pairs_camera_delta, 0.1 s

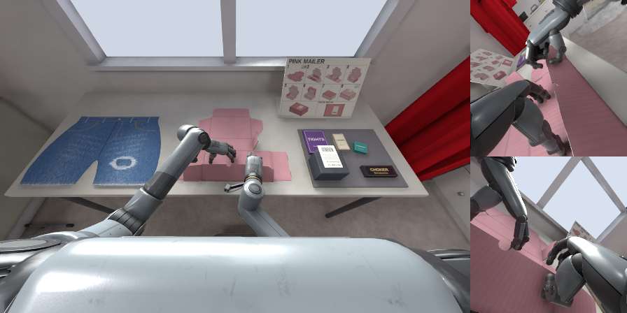R 70 37 714, 8 7 99, 15 -99 6, 8, tips 16 30 104, 26 65 109, 6 43 74, -13 40 64. L -65 17 756, 1 51 86, -99 14 -7, 90, tips 16 7 123, 28 -98 125, 6 -102 123, -17 -99 121. Base. Camera 667, 0 -53 -85

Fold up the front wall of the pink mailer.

R: position x=+2 y=-1 z=+12 rotation rx=-0.2 ry=+0.3 rz=+0.0 grip=+6 thumb thumb_x=+1 thumb_y=-6 thumb_z=+6 index index_x=+0 index_y=+0 index_z=-1 middle middle_x=+0 middle_y=+0 middle_z=+0 ring ring_x=+0 ring_y=+1 ring_z=+3 | L: position x=-3 y=+11 z=+12 rotation rx=-1.3 ry=+0.0 rz=+0.5 grip=-3 thumb thumb_x=+1 thumb_y=-2 thumb_z=+1 index index_x=+0 index_y=+0 index_z=+0 middle middle_x=+0 middle_y=+3 middle_z=+1 ring ring_x=+0 ring_y=+0 ring_z=+0 | base forward=+0 left=+0 turn_left=+0.0
